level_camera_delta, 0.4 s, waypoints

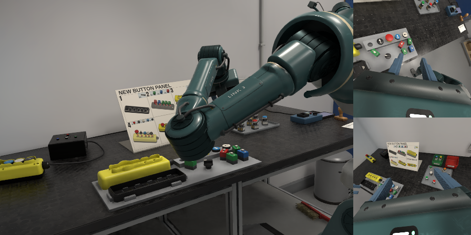R 454 24 1269, -78 44 44, 50 1 87, 110. L 148 201 972, 26 75 61, 96 -23 -14, 45. Base. Camera 459, -2 24 97, 100 7 0

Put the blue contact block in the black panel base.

R500500500500500500500 L554601570464458510493 B500500500
